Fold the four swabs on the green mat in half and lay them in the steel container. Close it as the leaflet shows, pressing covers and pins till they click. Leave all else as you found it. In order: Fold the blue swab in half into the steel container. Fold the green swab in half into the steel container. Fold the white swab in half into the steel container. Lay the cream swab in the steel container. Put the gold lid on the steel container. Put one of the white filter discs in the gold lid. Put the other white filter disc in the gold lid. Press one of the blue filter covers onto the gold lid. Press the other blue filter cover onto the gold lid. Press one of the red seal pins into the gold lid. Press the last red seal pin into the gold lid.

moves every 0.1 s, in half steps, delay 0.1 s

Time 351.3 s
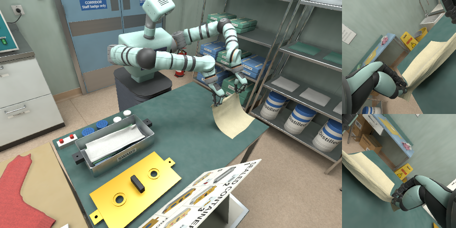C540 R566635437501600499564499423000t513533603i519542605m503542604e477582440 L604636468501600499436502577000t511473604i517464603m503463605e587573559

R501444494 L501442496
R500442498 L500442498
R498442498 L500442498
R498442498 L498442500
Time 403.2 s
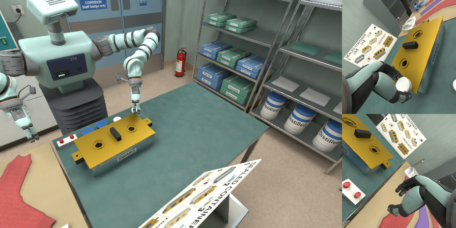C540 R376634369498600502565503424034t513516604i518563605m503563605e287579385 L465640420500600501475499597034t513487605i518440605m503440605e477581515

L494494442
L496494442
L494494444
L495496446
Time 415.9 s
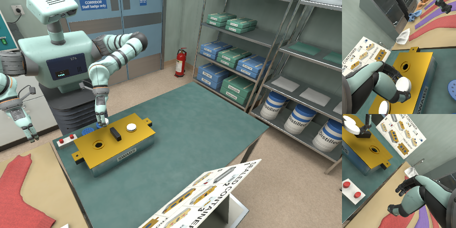C540 R376634369498600502565503424034t513516604i518563605m503563605e287578385 L434636393499600501475499597034t513486604i517439605m503439605e462580481

L495494446
L495496446
L498502451
L501508458
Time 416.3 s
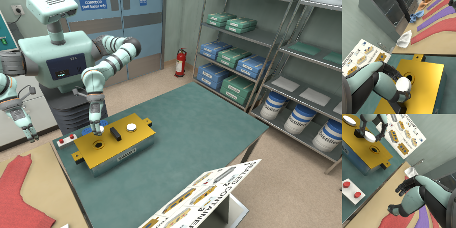C540 R376634369498600502565503424034t513516604i518563605m503563605e287578385 L432636380499600501475499597034t513486604i517439605m503439605e455583471

L502518474
L502526488
L503526494
L504518499
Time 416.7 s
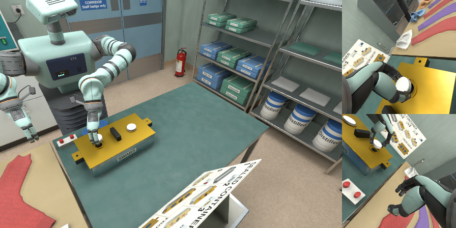C540 R376634369498600503565503424034t513516604i518563605m503563605e287578385 L433640373500600501475499597034t513486604i517439605m503439605e451588466

hold
L499500504
hold
hold
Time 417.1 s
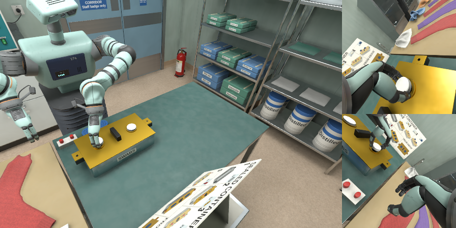C540 R376634369498600503565503424034t513516604i518563605m503563605e287578385 L433643372500600500475500597034t513486604i517439605m503439605e450590466

hold
hold
L501496504
hold
Lt502486498m500506498
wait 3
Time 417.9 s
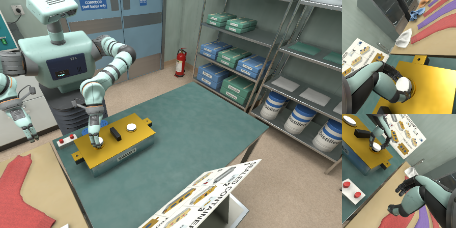C540 R376634369498600503565503424034t513516604i518563605m503563605e287578385 L433643372500600500475500597034t513486605i517439605m503439605e451590466

L501498504
L501500504
L499502504
L499502504
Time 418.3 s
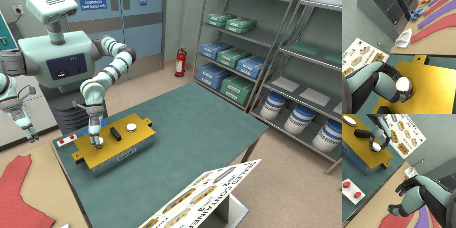C540 R376634369498600503565503424034t513516604i518563605m503563605e287578385 L433644372500600500475500597034t514486605i517439605m503439605e451590466

L499502504
L500502502
L500502502t500485497
L499502504
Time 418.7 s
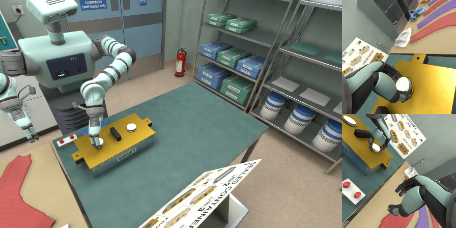C540 R376634369498600503565503424034t513516604i518563605m503563605e287578385 L433645372500600500475500597034t514486605i517439605m503439605e451591466

L499502504
hold
L501502504
hold
L500498502
hold
